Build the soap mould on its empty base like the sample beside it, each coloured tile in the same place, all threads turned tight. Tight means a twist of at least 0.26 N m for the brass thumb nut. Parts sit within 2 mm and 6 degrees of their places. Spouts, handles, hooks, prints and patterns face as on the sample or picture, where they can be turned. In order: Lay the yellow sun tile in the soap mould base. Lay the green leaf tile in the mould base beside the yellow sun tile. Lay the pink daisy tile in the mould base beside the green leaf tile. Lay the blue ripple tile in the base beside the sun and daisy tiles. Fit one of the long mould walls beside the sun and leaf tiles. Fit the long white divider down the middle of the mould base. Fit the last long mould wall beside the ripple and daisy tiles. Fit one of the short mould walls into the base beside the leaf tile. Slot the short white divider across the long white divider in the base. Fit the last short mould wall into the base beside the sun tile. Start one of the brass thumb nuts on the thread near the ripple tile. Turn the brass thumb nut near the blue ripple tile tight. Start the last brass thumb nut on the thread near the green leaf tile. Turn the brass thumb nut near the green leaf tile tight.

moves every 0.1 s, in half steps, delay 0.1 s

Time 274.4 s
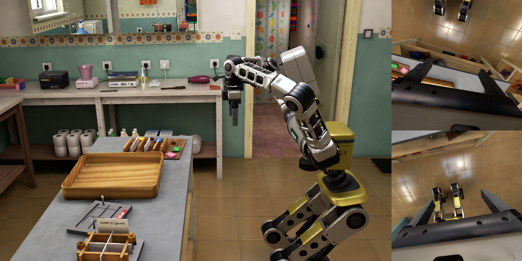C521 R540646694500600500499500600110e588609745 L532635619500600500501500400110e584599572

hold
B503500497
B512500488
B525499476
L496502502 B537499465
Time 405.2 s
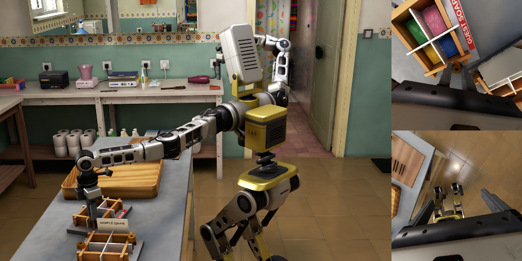C521 R537624762500600500576500566110e607587758 L402696547500600500556500417023e469641574

hold
hold
L499498501500494500500
L499500501500470500500e503506497
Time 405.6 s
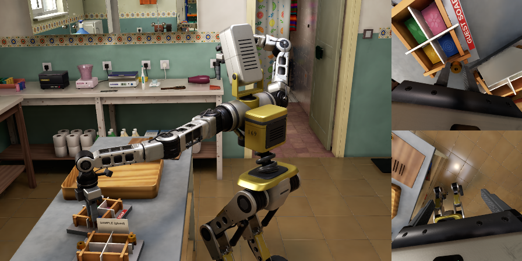C521 R537624762500600500576500566110e607587758 L402696547500600500557500418030e469641574

L500500500500442500500
L501500499500416500500
L500500500500400500500
L500500500500392500500e503504497
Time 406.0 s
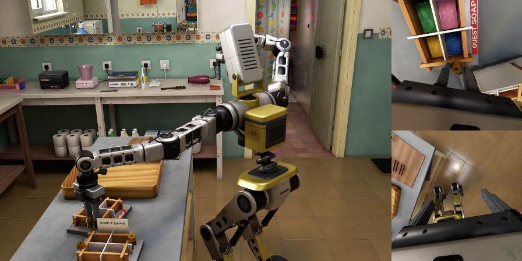C521 R537624762500600500576500566110e607587758 L402696547500600500584500446030e469642574

L500500500500390500500
L500500500500390500500
L500500500500390500500
L500500500500390500500e501504499
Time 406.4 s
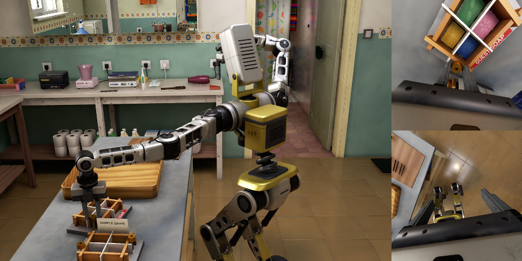C521 R537624762500600500576500566110e607587758 L402696547500600500597500524030e469642574

L500500500500390500500
L500500500500390500500
Re500498500 L500498500500390500500e500502500
L500500500500390500500
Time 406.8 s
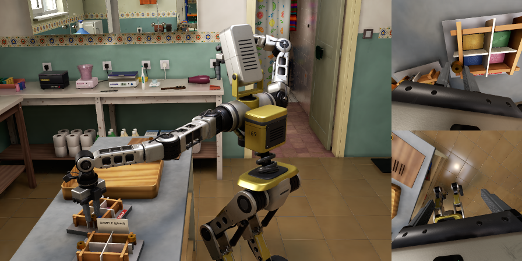C521 R537624762500600500576500566110e607587758 L402696547500600500549500587030e469642574

L500500500500390500500
L500500500499390499500
Re500498500 L500500500500392500500e499504501
Re499504507 L499500501500392500500
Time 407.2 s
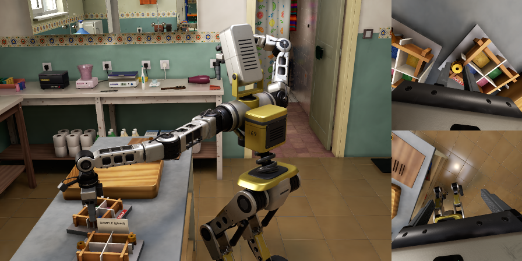C521 R537624762500600500576500566110e607587758 L402696547500600500469500595030e469642574

L500500500500390500500
L500500500500390500500
L500500500500390500500
Re499500501 L500500500500390500500e500504500
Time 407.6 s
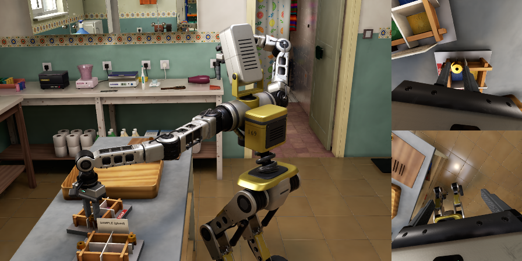C521 R537624762500600500576500565110e607588759 L402696547500600500410500543030e469642574

L500500500500390500500
L500500500500390500500
L501500499500390500500e499502501
L500498500500390500500
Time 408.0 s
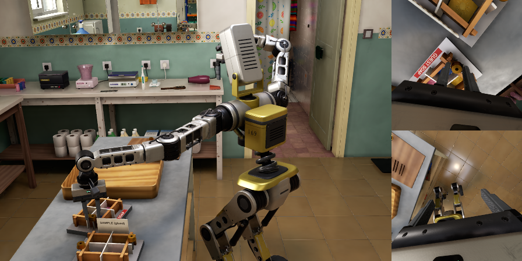C521 R537624762500600500576500566110e607588759 L402696547500600500407500463030e469642574

L500500500500390500500
L500500500500390500500e499504501
L500500500500396500500
L499500501500418500500
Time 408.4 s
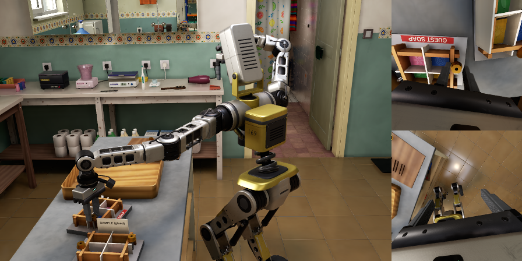C521 R537624762500600500576500566110e607588759 L402696547500600500464500407030e469643574

L500500500500446500500
L500500500500472500500
hold
hold
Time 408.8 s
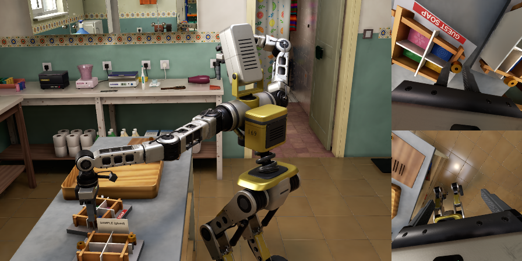C521 R537624762500600500576500566110e607588759 L402696547500600500508500400030e469643574

L500500500500500500486
hold
hold
hold
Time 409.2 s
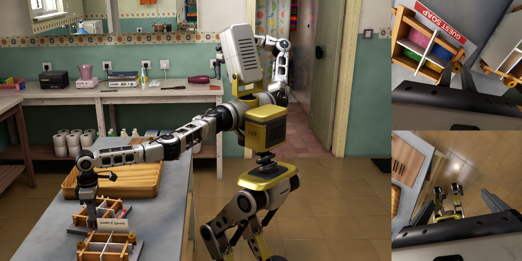C521 R537624762500600500576500566110e607588759 L402696547500600500508500400022e469643574

L501500499500506500500
L501500499500530500493
L501500499500558500500
L501500499500584500500
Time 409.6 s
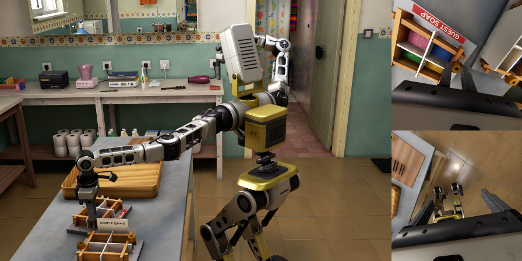C521 R537624762500600500576500566110e607588759 L402696547500600500499500400022e469643574

L500500500500602500500e499504504
L500500500500608500500
L501500499500610500500
L501500499500610500500
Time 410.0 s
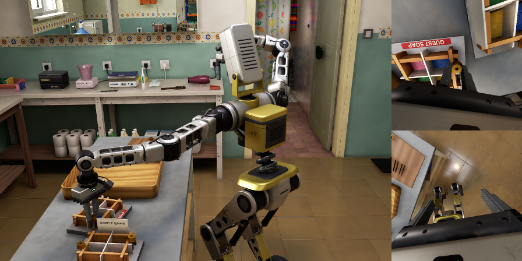C521 R537624762500600500576500566110e607588759 L402696547500600500434500425022e469643574

L501500499500610500500e500502500
L501500499500610500500
L501500499500610500500
L501500499500610500500
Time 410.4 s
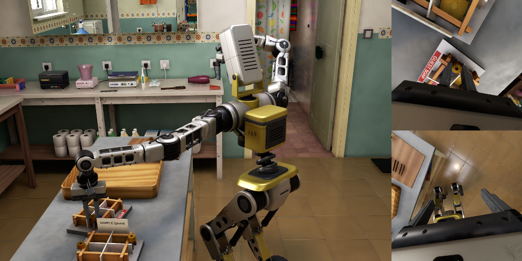C521 R537624762500600500576500566110e607588759 L402696547500600500400500497022e469643574

L501500499500610500500e501502499
L501500499500610500500
L501500499500610500500
L501500499500610500500
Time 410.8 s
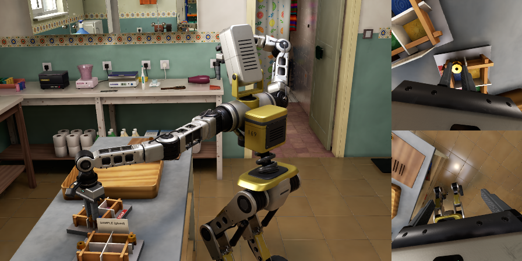C521 R537624762500600500576500566110e607588759 L402696547500600500430500571022e469642575

L501500499500610500500e503504497
L501500499500610500500
L501500499500610500500
L501500499500610500500
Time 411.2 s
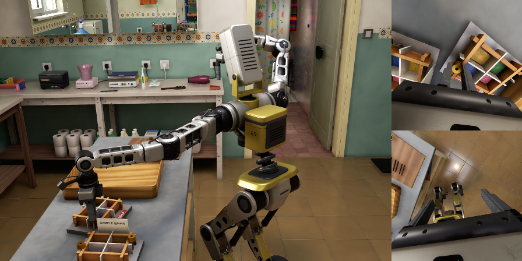C521 R537624762500600500576500566110e607588759 L402696547500600500515500599022e469642575

L501500499500610500500e503502497
L501500499500610500500
L501500499500610500500
L501500499500610500500
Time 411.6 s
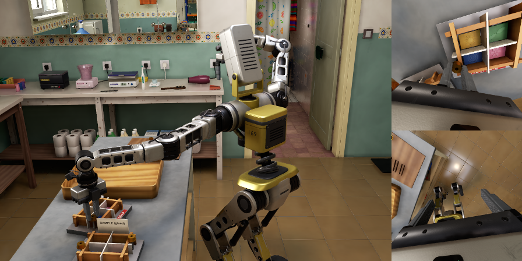C521 R537624762500600500576500566110e607588759 L402696547500600500576500565022e469642574

L501500499500610500500e503502497
L501500499500610500500
L501500499500610500500
L501500499500610500500
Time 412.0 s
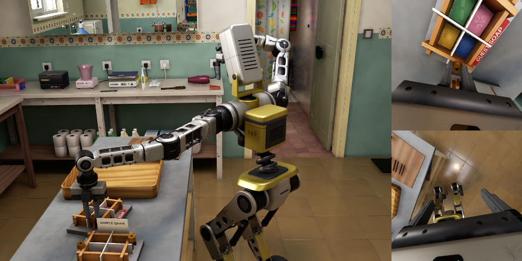C521 R537624762500600500576500566110e607588759 L402696547500600500599500488022e469642574

L501500499500606500500e501504499
L501500499500584500500
L501500499500556500500
L501500499500528500500
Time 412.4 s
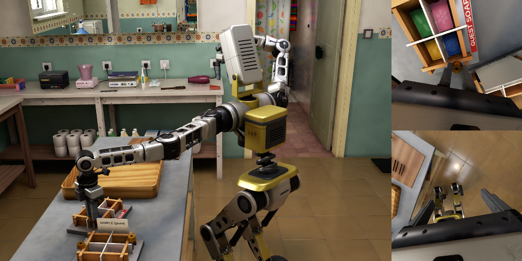C521 R537624762500600500576500566110e607588759 L402696547500600500565500424022e469642574

hold
hold
L501500499500500500510
L501500499500500500508
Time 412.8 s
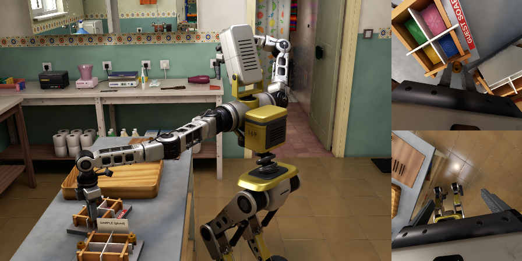C521 R537624762500600500576500566110e607588759 L402696547500600500555500417022e469642574

L499500501500494500500
L499500501500470500500
L499500501500440500500
L500500500501414501500
